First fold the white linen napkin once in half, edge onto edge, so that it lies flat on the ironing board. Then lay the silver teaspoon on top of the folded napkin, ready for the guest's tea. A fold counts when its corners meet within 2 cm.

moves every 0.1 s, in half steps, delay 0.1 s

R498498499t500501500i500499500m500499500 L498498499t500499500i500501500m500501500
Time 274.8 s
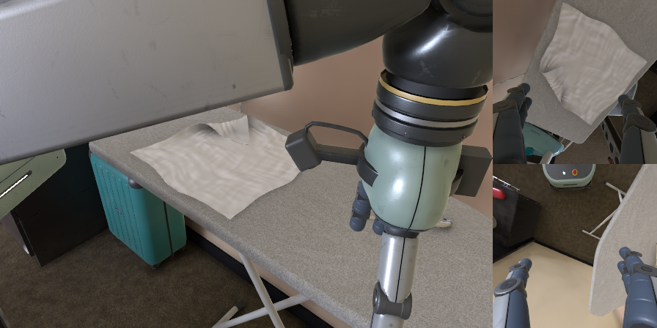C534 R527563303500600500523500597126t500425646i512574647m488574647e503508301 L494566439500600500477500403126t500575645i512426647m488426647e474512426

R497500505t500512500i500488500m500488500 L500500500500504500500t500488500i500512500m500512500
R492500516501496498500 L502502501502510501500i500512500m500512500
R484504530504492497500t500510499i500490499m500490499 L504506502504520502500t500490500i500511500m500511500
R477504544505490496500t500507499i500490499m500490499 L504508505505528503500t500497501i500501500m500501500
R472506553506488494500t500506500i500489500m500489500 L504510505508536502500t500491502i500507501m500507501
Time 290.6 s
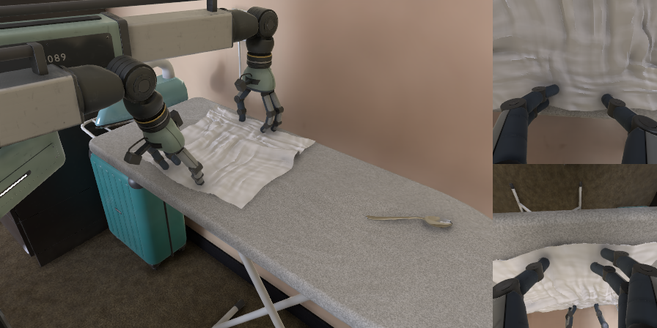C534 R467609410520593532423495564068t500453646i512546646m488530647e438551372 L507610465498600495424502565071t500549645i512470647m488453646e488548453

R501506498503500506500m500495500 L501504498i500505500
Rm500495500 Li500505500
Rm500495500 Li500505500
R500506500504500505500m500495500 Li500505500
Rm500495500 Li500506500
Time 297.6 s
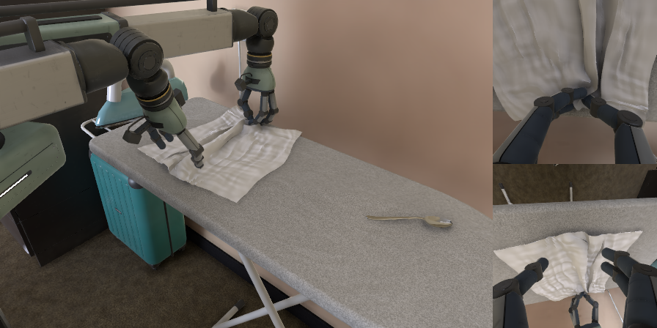C534 R467597410513592538423485563079t500451646i512548647m488548647e442542369 L507610465498600494424502565001t500518643i512509641m488491641e488548453

R505534530477512501500
R505544532471516503500
R505546525476512503500
R503542515486508501500
R502532505
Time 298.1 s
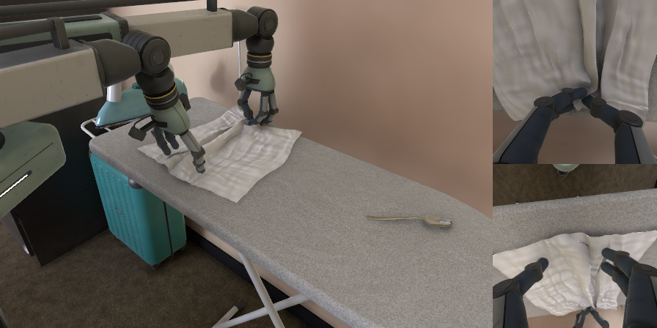C534 R468605415513597522429494570079t500451646i512548647m488548647e443545382 L507610465498600494424502565001t500518643i512509641m488491641e488548453

R502524501
R501514498500500500500
R501506498
hold
hold
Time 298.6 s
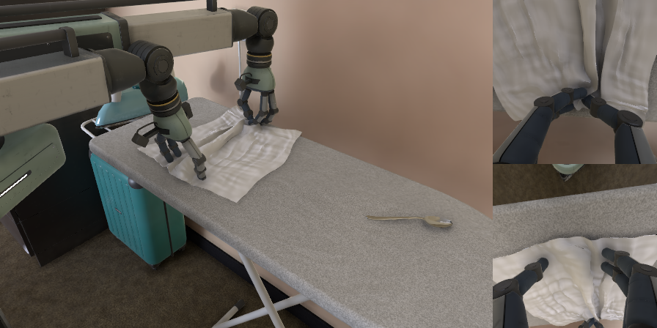C534 R468609416514597519430496571079t500451645i512548647m488548647e444549384 L507610465498600494424502565001t500518643i512509641m488491641e488548453

R501504498t500506500i500495500m500495500
R501502498
Rm500495500
Ri500495500m500495500
Ri500495500m500495500
Rt500505500i500495500m500495500
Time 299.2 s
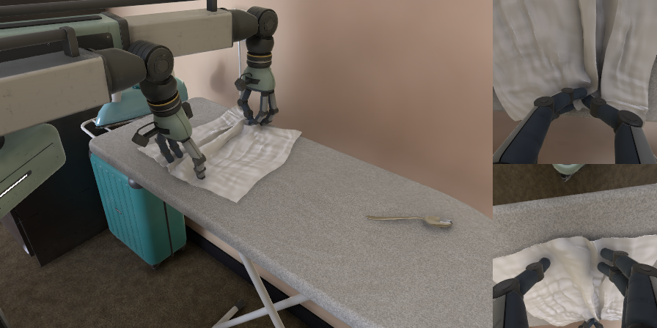C534 R468609416514597519430496571072t500454645i512545647m488541647e444549385 L507610465498600494424502565001t500518643i512509641m488491641e488548453

Ri500495500m500495500
Rt500505500i500495500m500495500
R501502498501500503500t500505500i500495500m500495500
Rt500505500i500499500m500495500
Rt500505500i500501500m500495500
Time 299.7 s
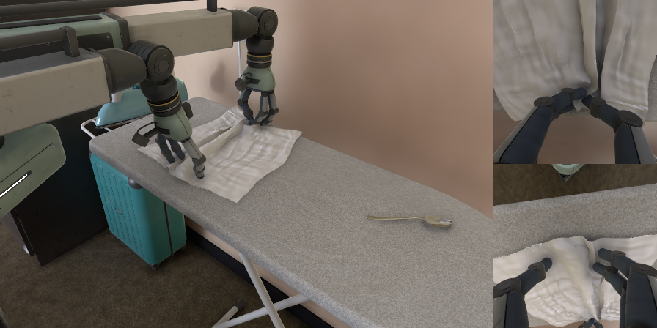C534 R468609415513597519430496571063t500457645i512541646m488534647e444549385 L507610465498600494424502565001t500518643i512509641m488491641e488548453

R500502500504500502500t500505500m500495500
Rt500505500m500495500
Rt500505500m500495500
Rt500500501m500495500
R498502499m500495500
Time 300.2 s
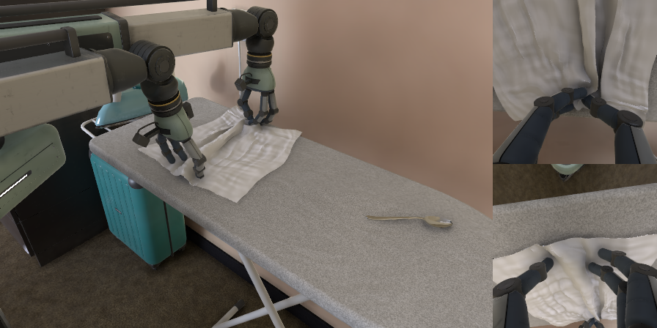C534 R468609415513597519430495571058t500459645i512542646m488527647e444549384 L507610465498600494424502565001t500518643i512509641m488491641e488548453

Rm500495500
Rm500495500
Rm500495500
Rm500495500
Rm500495500
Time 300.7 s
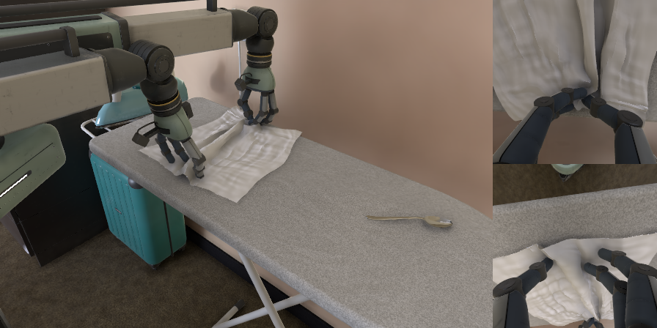C534 R468609416513597520430495571056t500458646i512542646m488520647e444549384 L507610465498600494424502565001t500518643i512509641m488491641e488548453

Rm500495500
Rm500495500
Rm500494500
Rm500494500
Rm500494500
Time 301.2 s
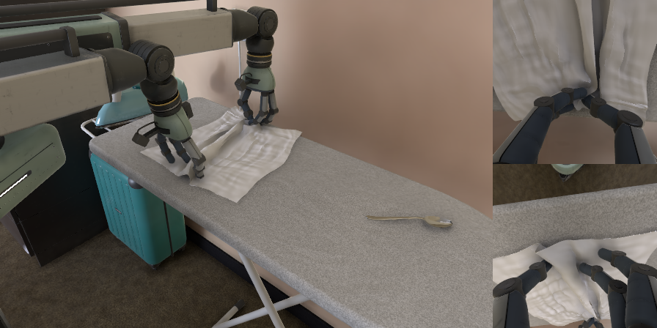C534 R468609416513597520430495571052t500458646i512542646m488513647e444549384 L507610465498600494424502565001t500518643i512509641m488491641e488548453

Rm500494500
Rm500494499
Rm500494499
Rm500494500
hold
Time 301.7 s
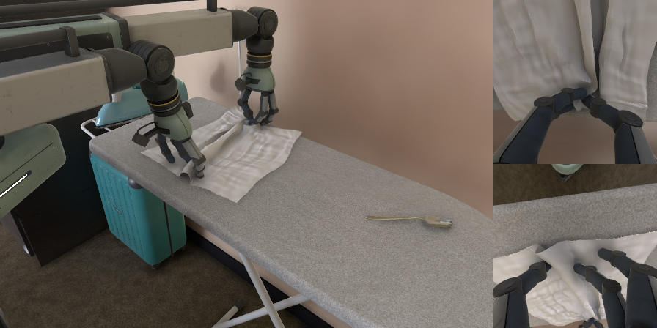C534 R468609416513597520430495571047t500458646i512542646m488503647e444549384 L507610465498600494424502565001t500518643i512509641m488491641e488548453

R501502498t500508499i500494500m500496498
Rt500520496i500485498m500490493
Rt500530492i500477496m500483489
Rt500527492i500478496m500483491
Rt500518495i500483497m500489496
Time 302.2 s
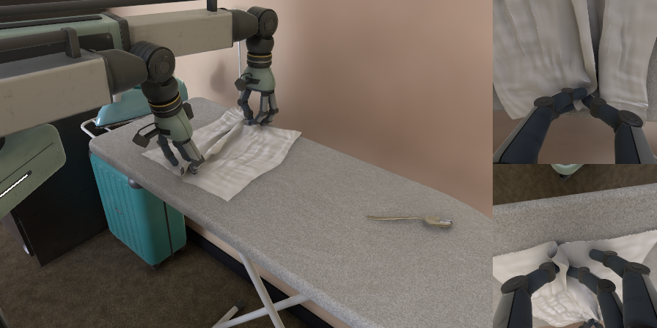C534 R468610416513597520430495571010t500480641i512521643m488492641e444549384 L507610465498600494424502565001t500518643i512509641m488491641e488548453

Rt500510498i500494500m500494499
Rt500505500i500502502m500498500
Rm500498499
Ri500502501
Rt500505499
hold
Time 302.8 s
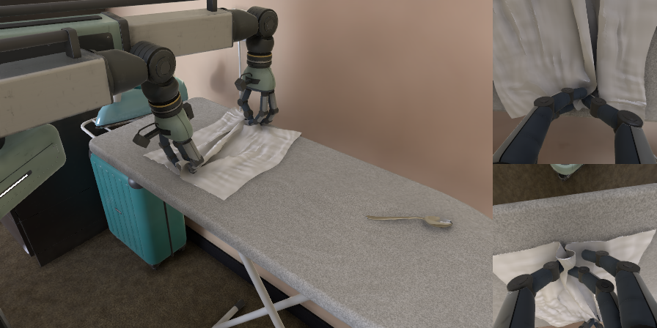C534 R468610416513597520430494571007t500482643i512518644m488494643e444549384 L507610465498600494424502565001t500518643i512509641m488491641e488548453

R501498498503498504500i500499500
R502498496508498506500
R502498496508498506500t500505498
hold
hold
hold
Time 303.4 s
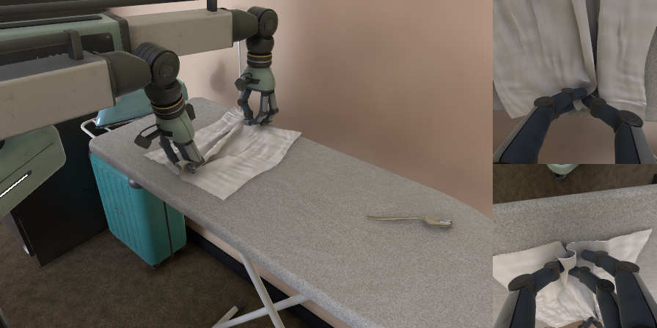C534 R468609416509597524429490570006t500482643i512517644m488494644e446549382 L507610465498600494424502565001t500518643i512509641m488491641e488548453

hold
Rt500506498i500499500m500496498
hold
Ri500498500m500495498
Rt500507497
Rt500508497i500498499m500494497
Ri500498499
Rt500509497
Rm500493496
R501496498t500510496i500498500 L499498497
R498486499t500510496m500492496 L498488499
R495472502501500503500t500511495i500498499 L496472500
R492458502502500505500t500505498i500503501m500496498 L494456503
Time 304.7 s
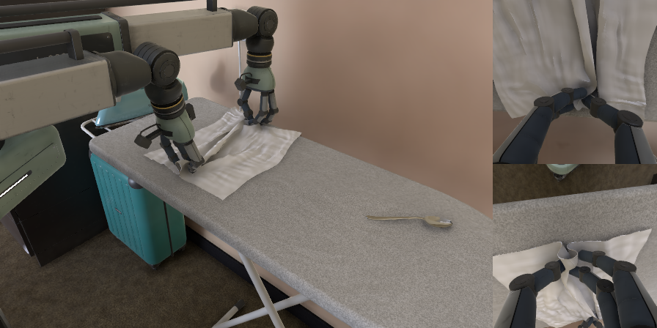C534 R468608416509597524429489570003t500483643i512512643m488495644e446548382 L507609465498600494424502565000t500518643i512509642m488492641e488546453

R486446504503498511500 L489442508
R478432502505498516500 L483428511499500497500t500483492
R470418502508498520500 L473414513
R455408499508498520500 L460404511500500496500
R446404494506498519500 L450402505499500497500
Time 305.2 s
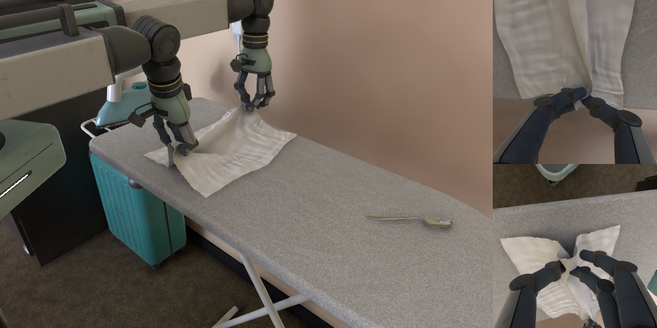C534 R464597417501596526430482569005t500484643i512515644m488495644e447539382 L504597467499600494424503565000t500517643i512508642m488493641e485537455

R446408496505498516500 L449408502499500497500
R451416499504498514500 L452416504
R464432504503498511500 L465432506
R476448503502498508500 L477448506
R487470502 L488468505500500500500
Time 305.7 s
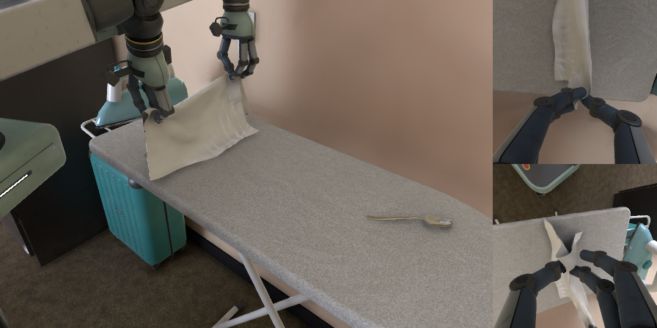C534 R454578417490595530432471567005t500484643i512515644m488496644e444524380 L494578468501600493424505565000t500517643i512508642m488493641e475521455

hold
hold
hold
Rt500507497i500498499m500493496
Rt500510496i500496498m500491495
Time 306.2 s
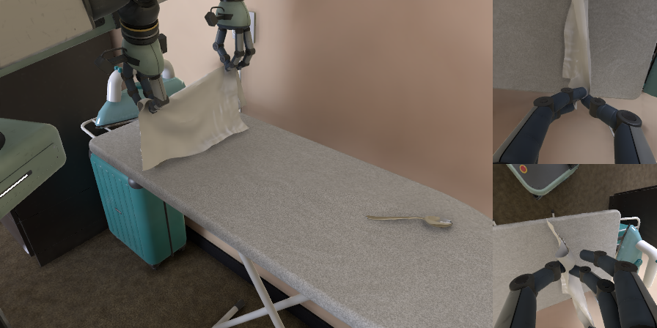C534 R452575418488594531432469566005t500484643i512515644m488496644e443521380 L492575469501600493424505565000t500517643i512508642m488493641e474518456

Rt500512495i500494498m500489494
Rt500515493i500494498m500488493
Rt500517492i500494498m500486492
Rt500518491i500495498m500484491
hold
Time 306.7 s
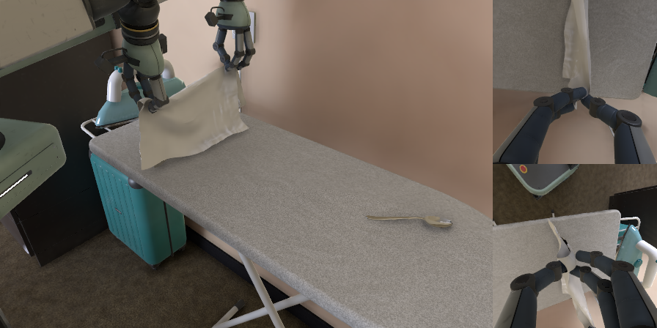C534 R452575418487594531432469566000t500485643i512508642m488497645e443522380 L492575469501600493424505565000t500517643i512508642m488493641e474518456

Ri500498499
R499496497
Ri500499500
hold
hold
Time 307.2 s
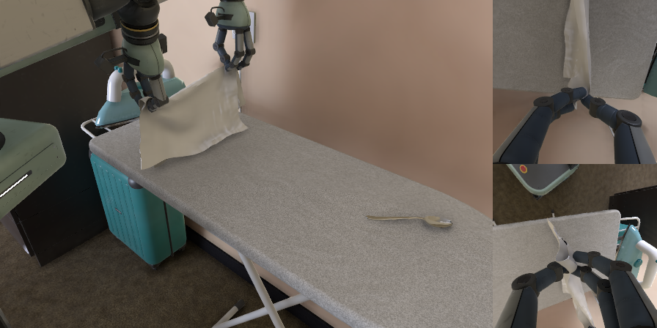C534 R452575418488594531432469566000t500487642i512505640m488497645e443521380 L492575469501600493424505565000t500517643i512508642m488493641e474518456

hold
hold
R494496503 L494486503
R485494510 L485474510
R479490518 L478460520
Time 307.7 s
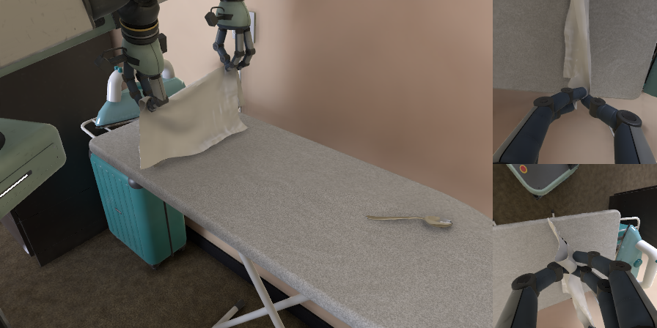C534 R452575418487594531432469566000t500487642i512505641m488497645e443521381 L492574470501600493424505565000t500517643i512508642m488493641e473517457

R477490522 L476456524
R490494515497500501500 L492464516504500502500
R508502502496500503500 L510478503505500503500i500511494
R531510485493500505500 L534498482511500506500
R548520469492498507500m500483490 L551514468512500507500
